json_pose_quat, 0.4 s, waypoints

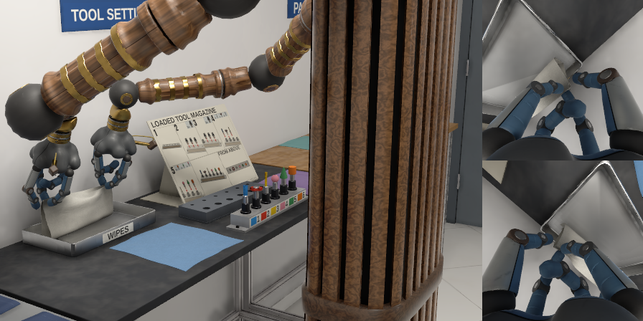R 776 -138 116, 31 0 -95, 1 100 0, 0, tips 0 -39 179, 9 -1 177, 0 -26 113, -9 1 177. L 791 65 117, 30 0 -95, 1 100 0, 0, tips 0 40 179, 10 -1 177, 0 26 113, -10 0 177. Base. Camera -569 1227 648, 52 -82 -24, -84 -54 0
{"right": {"position": [0.776, -0.138, 0.116], "rotation": [0.156, 0.006, 0.988, 0.000], "gripper": 0.000, "thumb": [0.000, -0.039, 0.179], "index": [0.009, -0.001, 0.177], "middle": [0.000, -0.026, 0.113], "ring": [-0.009, 0.001, 0.177]}, "left": {"position": [0.791, 0.065, 0.117], "rotation": [0.154, 0.005, 0.988, 0.000], "gripper": 0.000, "thumb": [0.000, 0.040, 0.179], "index": [0.010, -0.001, 0.177], "middle": [0.000, 0.026, 0.113], "ring": [-0.010, 0.000, 0.177]}, "base": [0.000, 0.000, 0.000]}

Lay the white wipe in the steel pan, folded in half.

{"right": {"position": [0.775, -0.139, 0.117], "gripper": 0.001, "index": [0.001, 0.000, 0.173], "ring": [-0.001, 0.000, 0.172]}, "left": {"index": [0.002, 0.000, 0.172], "ring": [-0.001, 0.000, 0.172]}}
